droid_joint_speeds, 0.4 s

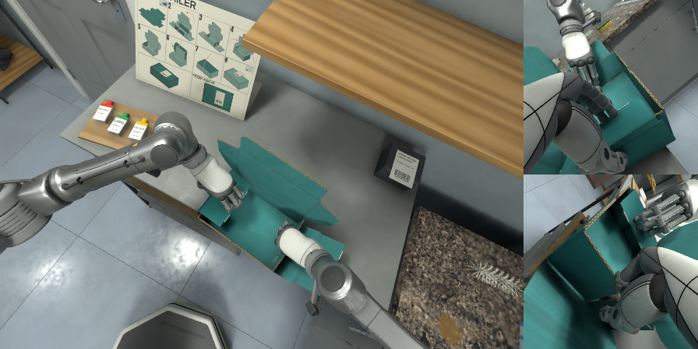R joints 84 74 -121 107 -25 -3 77, 611 -257 34, 41 -11 -91, 28 96 1, 0, tips 17 42 134, 25 55 135, 6 57 135, -11 58 131. L joints 60 25 -43 83 94 -78 -50, 639 -32 72, -3 -12 -99, 28 95 -12, 51, tips 13 -16 134, 25 -84 135, 7 -83 135, -11 -85 131. Torso joints 771. Base. Camera 452 -132 738, 41 2 -91, 31 -94 12

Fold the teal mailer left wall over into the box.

[0.00, 0.00, 0.00, 0.00, 0.00, 0.00, 0.00, 1.00, 0.000, 0.000, 0.000, 0.000, 0.000, 0.000, 0.000, 0.003, 0.000, 0.000, 0.000, 0.000, -0.02, 0.00, -0.01, -0.03, -0.01, 0.01, -0.03, 0.57, 0.000, -0.003, 0.000, 0.000, 0.000, 0.000, -0.002, -0.001, -0.001, 0.000, 0.000, 0.000, 0.000, 0.000, 0.000, 0.000]
